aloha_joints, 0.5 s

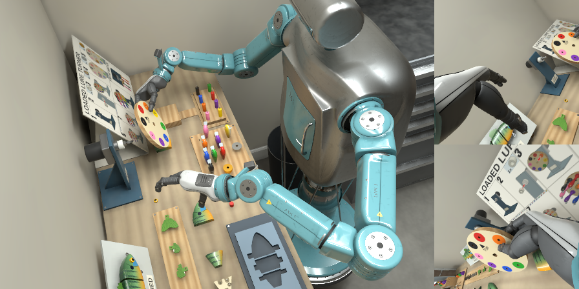R joints 25 27 4 94 81 -63 59, 562 -224 178, 14 99 -3, 89 -14 -43, 6, tips 14 35 124, 23 56 125, 6 56 124. L joints 82 67 -73 124 47 -39 44, 535 186 264, 45 -25 -86, -74 43 -51, 96, tips 15 12 123, 21 -106 124, 4 -106 125. Torso joints 333. Base. Camera 550 783 1182, -13 -61 -78, -95 29 -8
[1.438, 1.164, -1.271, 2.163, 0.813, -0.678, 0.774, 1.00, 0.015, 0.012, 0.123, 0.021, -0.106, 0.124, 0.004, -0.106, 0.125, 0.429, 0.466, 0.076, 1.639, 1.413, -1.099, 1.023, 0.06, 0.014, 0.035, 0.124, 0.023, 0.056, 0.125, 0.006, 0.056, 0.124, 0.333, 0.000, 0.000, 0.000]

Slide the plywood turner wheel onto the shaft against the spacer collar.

[1.437, 1.165, -1.271, 2.164, 0.813, -0.677, 0.774, 1.00, 0.015, 0.012, 0.123, 0.021, -0.106, 0.124, 0.004, -0.106, 0.125, 0.475, 0.265, 0.043, 1.580, 1.441, -0.889, 0.675, 0.00, 0.018, 0.062, 0.111, 0.021, 0.044, 0.120, 0.005, 0.046, 0.120, 0.333, 0.000, 0.000, 0.000]
